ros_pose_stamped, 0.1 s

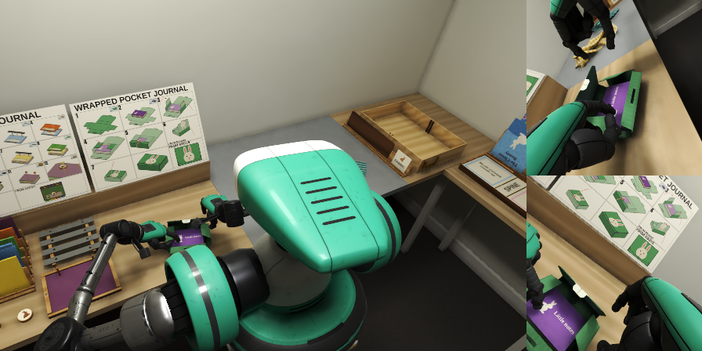R 446 12 113, 22 0 -98, 98 -1 22, 26, tips 15 19 124, 15 77 125, 6 44 74, -10 41 66, -21 39 60. L 452 177 36, 4 -8 -100, -32 94 -8, 0, tips 32 -78 95, 29 -110 122, 5 -40 64, -10 -38 59, -22 -38 54. Base. Camera -315 336 1066, 61 -42 -67, -49 -87 10
right_pose: {position: {x: 0.4461, y: 0.0119, z: 0.1132}, orientation: {x: 0.705, y: 0.700, z: 0.079, w: 0.076}}
right_gripper: {position: 0.0265}
right_thumb: {thumb_x: 0.0153, thumb_y: 0.0191, thumb_z: 0.1244}
right_index: {index_x: 0.0152, index_y: 0.0773, index_z: 0.1252}
right_middle: {middle_x: 0.0061, middle_y: 0.0438, middle_z: 0.0740}
right_ring: {ring_x: -0.0097, ring_y: 0.0405, ring_z: 0.0659}
right_little: {little_x: -0.0215, little_y: 0.0391, little_z: 0.0601}
left_pose: {position: {x: 0.4520, y: 0.1774, z: 0.0355}, orientation: {x: -0.165, y: 0.985, z: -0.040, w: 0.012}}
left_gripper: {position: 0.0000}
left_thumb: {thumb_x: 0.0321, thumb_y: -0.0783, thumb_z: 0.0949}
left_index: {index_x: 0.0289, index_y: -0.1098, index_z: 0.1216}
left_middle: {middle_x: 0.0051, middle_y: -0.0400, middle_z: 0.0637}
left_ring: {ring_x: -0.0098, ring_y: -0.0377, ring_z: 0.0590}
left_little: {little_x: -0.0216, little_y: -0.0378, little_z: 0.0545}
base: {forward: 0.0000, left: 0.0000, turn_left: 0.000}

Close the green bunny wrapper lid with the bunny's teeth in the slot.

right_pose: {position: {x: 0.4531, y: 0.0202, z: 0.1170}, orientation: {x: 0.711, y: 0.697, z: 0.065, w: 0.063}}
right_gripper: {position: 0.0198}
right_thumb: {thumb_x: 0.0154, thumb_y: 0.0239, thumb_z: 0.1239}
right_index: {index_x: 0.0157, index_y: 0.0693, index_z: 0.1247}
right_middle: {middle_x: 0.0061, middle_y: 0.0437, middle_z: 0.0735}
right_little: {little_x: -0.0207, little_y: 0.0387, little_z: 0.0597}
left_pose: {position: {x: 0.4520, y: 0.1775, z: 0.0355}, orientation: {x: -0.165, y: 0.985, z: -0.040, w: 0.012}}
left_thumb: {thumb_x: 0.0321, thumb_y: -0.0783, thumb_z: 0.0950}
left_ring: {ring_x: -0.0099, ring_y: -0.0377, ring_z: 0.0591}
left_little: {little_x: -0.0213, little_y: -0.0378, little_z: 0.0545}
base: {forward: 0.0000, left: 0.0001, turn_left: 0.000}
